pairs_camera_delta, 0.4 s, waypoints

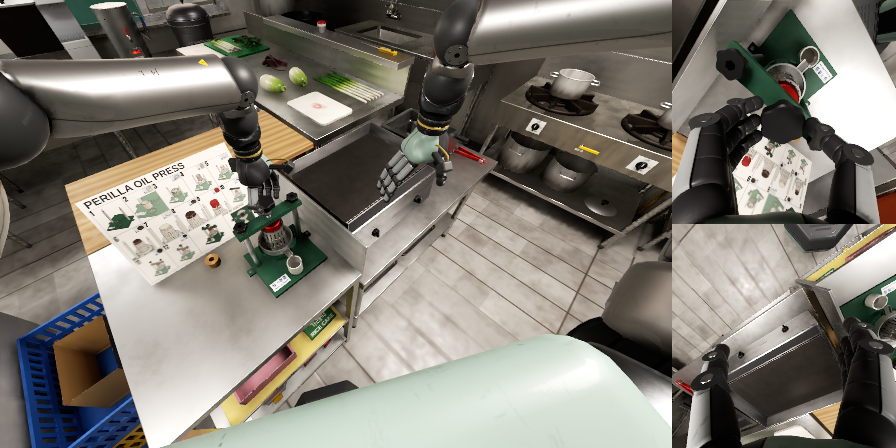R 184 -93 584, 0 63 78, -97 18 -15, 126, tips 0 -75 145, 23 74 147, 0 74 147, -23 74 147. L -192 -60 652, -1 64 77, -10 77 -63, 51, tips 0 34 145, 23 -32 147, 0 -35 147, -23 -33 147. Base. Camera 727, 0 -63 -78

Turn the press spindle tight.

R: position x=-1 y=+0 z=-1 rotation rx=+0.1 ry=+0.0 rz=+0.0 | L: position x=-2 y=+0 z=-1 rotation rx=+0.2 ry=+0.0 rz=-0.1 grip=-18 thumb thumb_x=+0 thumb_y=-27 thumb_z=-9 index index_x=+0 index_y=+15 index_z=-4 middle middle_x=+0 middle_y=+19 middle_z=-4 ring ring_x=+0 ring_y=+17 ring_z=-4 | base forward=+0 left=+0 turn_left=+0.0
